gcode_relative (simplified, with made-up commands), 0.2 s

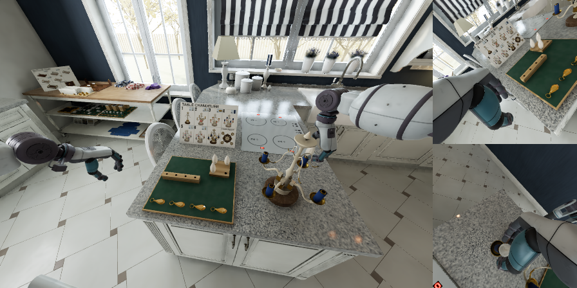R 737 -319 230, 40 15 -91, -84 -33 -42, 42, tips 22 27 153, 30 89 154, 6 89 154. L 427 559 198, 0 0 -100, -97 26 0, 40, tips 22 -28 153, 30 -89 155, 6 -88 155. Base. Head 13 40. Camera 128 19 697, 75 17 -64, 22 -98 0

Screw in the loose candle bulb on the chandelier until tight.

T1 G91 G1 X0.0 Y0.0 Z0.0 A0.0 B0.0 C0.0 S37.9
T1 M100 (thumb) -0.2 3.0 0.0
T1 M100 (index) 0.0 -3.0 0.0
T1 M100 (middle) 0.0 -2.9 0.1
T2 G91 G1 X0.0 Y0.0 Z0.0 A0.0 B0.0 C0.0 S40.5
